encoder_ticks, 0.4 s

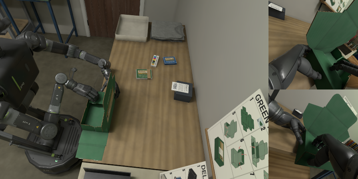R joints 36 -1 -69 111 -32 -108 70, 418 61 870, 41 -2 -91, 89 -22 41, 57, tips 12 10 124, 21 82 125, 4 82 125, -13 78 122, -27 80 110. L joints 34 39 -36 90 97 -46 20, 507 99 857, -23 -86 -45, -97 23 6, 90, tips 13 5 124, 21 -100 125, 4 -100 125, -13 -100 121, -27 -98 106. Torso joints 264. Base. Camera 700 -602 1822, -2 62 -78, 100 9 4
2453,2032,1258,3314,1683,820,2844,57,12,10,124,21,82,125,4,82,125,-13,78,122,-27,80,110,2438,2494,1639,3073,3156,1522,2278,90,13,5,124,21,-100,125,4,-100,125,-13,-100,121,-27,-98,106,264,0,0,2048

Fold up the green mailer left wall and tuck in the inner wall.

2406,2077,1304,3328,1772,918,2927,53,15,13,124,21,80,125,4,82,125,-13,77,122,-27,80,110,2437,2494,1637,3077,3153,1524,2283,75,16,4,124,20,-94,127,4,-95,125,-12,-98,122,-28,-99,106,264,0,0,2048
